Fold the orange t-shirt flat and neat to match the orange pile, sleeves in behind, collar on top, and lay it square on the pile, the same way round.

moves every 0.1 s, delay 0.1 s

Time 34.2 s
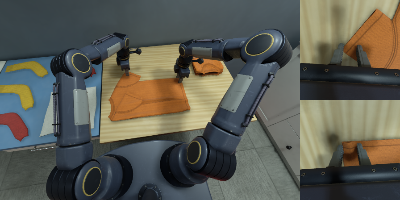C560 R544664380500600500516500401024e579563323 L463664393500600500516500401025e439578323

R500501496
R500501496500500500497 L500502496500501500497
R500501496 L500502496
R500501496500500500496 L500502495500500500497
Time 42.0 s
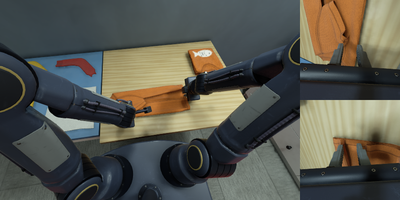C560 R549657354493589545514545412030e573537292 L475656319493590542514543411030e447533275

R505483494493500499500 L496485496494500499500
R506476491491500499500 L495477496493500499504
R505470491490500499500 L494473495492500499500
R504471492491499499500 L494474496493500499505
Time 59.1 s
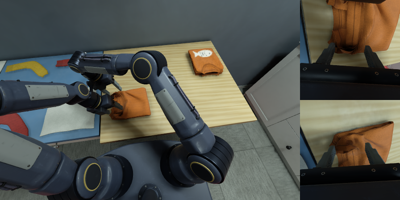C560 R452652349539592501591462515068e500576322 L457651321536592517591462514068e417536266

R501499499500500501503 L500500499500500501503
R501499499
L501499499500500500500
hold
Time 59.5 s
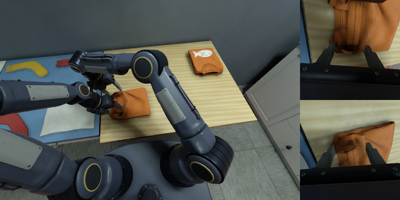C560 R452651349538593501592463515071e501575322 L456652321535592517592463514069e418536266

hold
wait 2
R503498502 L502499500500500501500
R505496504500500502500 L502498501499500502500
R510492509500500504500 L502497503499500503500
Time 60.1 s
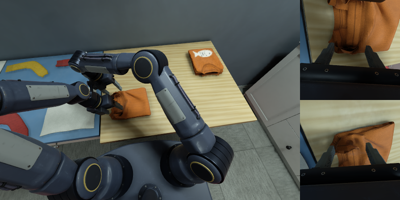C560 R452651349538593501592463515071e501575322 L457652321535592517592463514071e418536266

R513489513499500506500 L503497505499500505500
R517487517499500507500 L504497506498500506500
R520487517499500508500 L504498506498500507500
R524489514499500509500 L503498507498500507500
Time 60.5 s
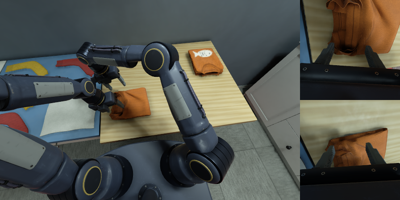C560 R458647355529596500594471515071e508571325 L457650324528595514594470515071e421535268

R526491510499500508497 L503498507498501507500
R528493507499500507500 L502498508498501507500
R528495504499500506500 L502499508498500507500
R530496503499501505500 L502500509498500507500
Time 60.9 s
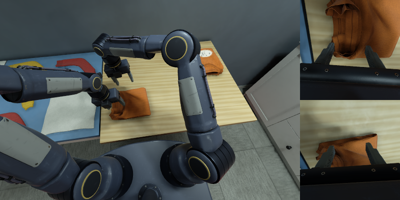C560 R468644360519598498597482516071e523565328 L458650327519598511597480515071e425535272

R530496503499500504500 L502501510498500507500
R531496504499500505497 L501501511498500508500
R531497504499500505500 L502502512499500508500
R532497504499500505500e534495498 L501503510499500507500
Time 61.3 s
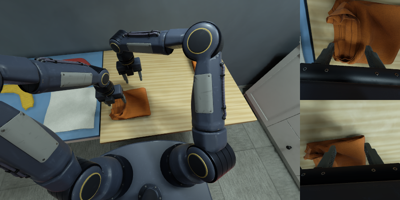C560 R480643362512599497598489516065e537559328 L458651332508599508598491516071e431535277

R532498504499500504497e534496497 L501505508498500507500
R533498504499500504500 L500506504499500505500
R531498504499500504500 L500509501499500503500
R528499503500500504500 L500512499
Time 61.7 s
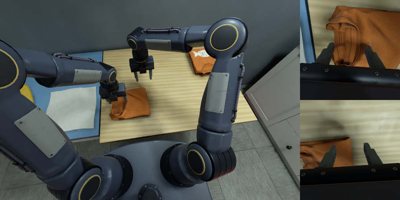C560 R493642364506600496599495516062e550557326 L458653335500600506599499516071e436537282

R525499502500500504500 L500514499500500501500
R518499501 L500511499
R512499501 L499508499
L498504499
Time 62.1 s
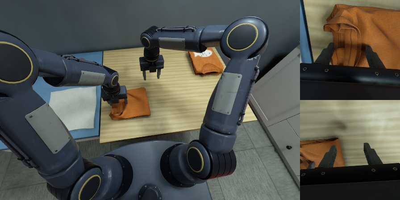C560 R502642365501600495599500516062e559555323 L458658335499600505599500516071e438538286

L497502499
R500499499 L495500498
L492501498
L489501498
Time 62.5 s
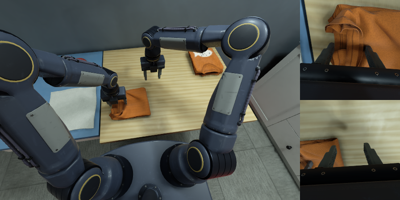C560 R503642365501600495599499516062e560555323 L457659334499600505599500516071e438539287

R500499499500500501500 L488502498
L487501497
L487501497
L487501497
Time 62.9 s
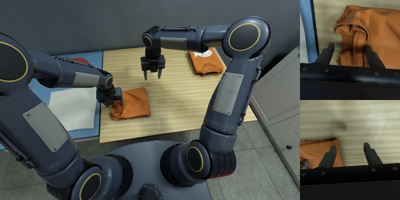C560 R503642365500600495599500516062e561555323 L452660334499600505599500516071e436539286

L487501497
L486500497
L485500497
L484501497
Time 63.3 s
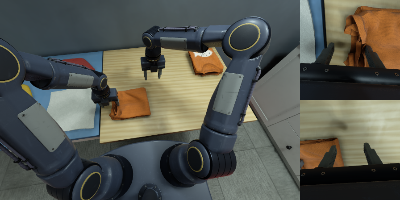C560 R503642365500600495599500516062e561555323 L446660333499600505599500516071e433539285

L484501497
L486500497
L488500497
L491499498
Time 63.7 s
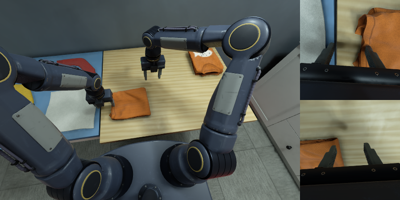C560 R503642365500600495599500516062e561555323 L440661332499600505599500516071e429539284

L494496498
L496492499
L497489498
L498486499
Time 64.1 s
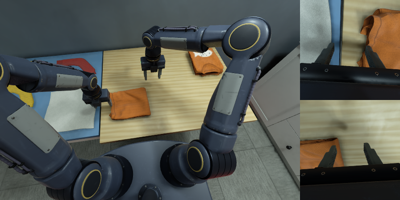C560 R503642365500600495599500516062e561555323 L437659331499600505599500516071e428538282

L498485499
L499485499
L499486499
L500488499
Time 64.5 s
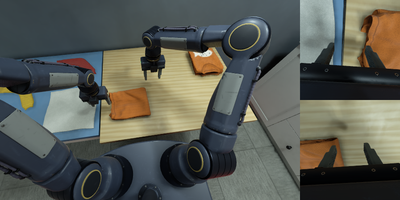C560 R503642365501600495599500516062e561555323 L437654331499600505599500516071e427536277

L500492499
hold
hold
hold
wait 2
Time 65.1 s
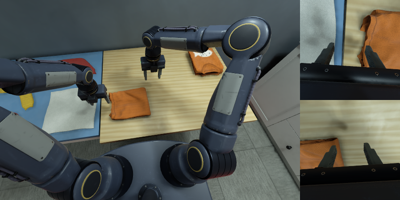C560 R503642365500600495599500516062e561555323 L437651331499600505599500516071e426536274

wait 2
R499500499500500500497 L503499498
R498501498 L507497497500500500497
R498501497500500501500 L513495496501500501500
R497502495500500502500 L519494495
R496503494500500502500 L526493494501500502500
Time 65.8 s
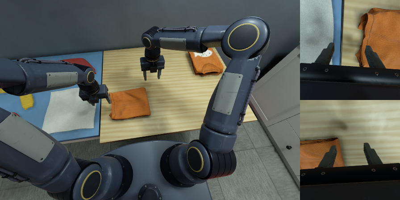C560 R502642365500600495599501516062e561555323 L439650330499600506599501516071e427535274

R495504494500500502500 L530493493501500502497
R495504494499500503500 L533494493501500502500
R495505493499500503497 L534495494501500502497
R495505493500500503500 L534496495501501502500
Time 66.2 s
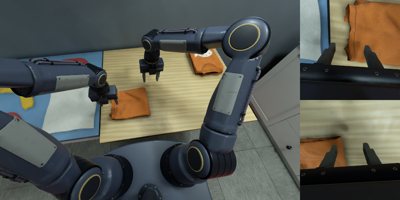C560 R500644363497600494599504516059e561555323 L451647328496600507599503516066e432534273

R493504493500500503500 L534498495501500502497
R494504493500500503500 L535499496500500503500
R494504494500500503500 L534500497500500503497
R495505493500500503500 L534501498500500503500
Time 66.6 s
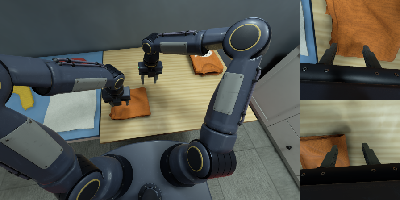C560 R498646360493600494598508516056e562556324 L465646327492599508598507516060e440533275

R494505493499500503497 L534502497500500503497
R494504493499500503500 L535503498500500503500
R494504493500500503500 L535504499500500503500
R494504493500500503500 L533505499500500503500
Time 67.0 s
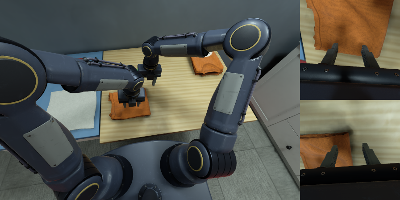C560 R496648358489599493598512516056e562556324 L479647326487599508598512516054e450534279

R494504494 L532506499500501503497
R495504494500500502500 L528506500500501502500
R496503495500500502500 L524505501500500502500
R497502496 L517504500
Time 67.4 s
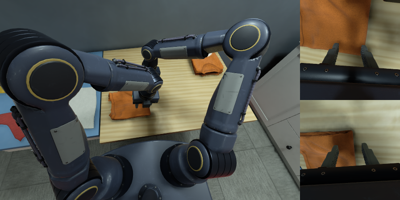C560 R493650355485599493598516516053e562557324 L492650327483598508598516515051e462537283

R497501497500500501497 L511502500501500501500
L504501499
hold
hold
